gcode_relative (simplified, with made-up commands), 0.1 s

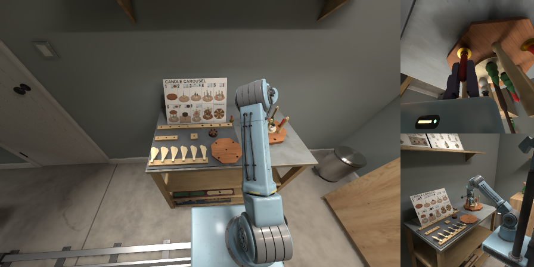R 625 -203 85, 0 -1 -100, 87 -49 1, 12. Base. Camera 20 181 661, 68 -3 -73, -5 -100 0

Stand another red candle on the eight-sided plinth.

G91 G1 X0.3 Y-0.3 Z-2.6 A0.0 B0.0 C0.0 S0.4
